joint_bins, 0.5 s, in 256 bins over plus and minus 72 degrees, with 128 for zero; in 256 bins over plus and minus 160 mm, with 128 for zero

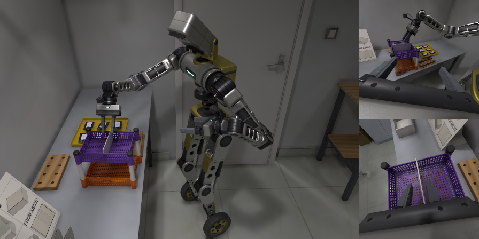R joints 66 4 -48 68 -120 75 -15, 587 75 259, 30 57 -77, 88 -47 0, 33. L joints -30 36 64 132 -55 83 -54, 274 310 344, 56 -79 -27, -83 -54 -14, 110. Torso joints 472. Base. Camera 760 1219 1070, -36 -75 -56, -90 44 -1

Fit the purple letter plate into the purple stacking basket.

112 158 137 174 136 144 135 89 128 128 128 128 128 128 128 255 128 128 128 128
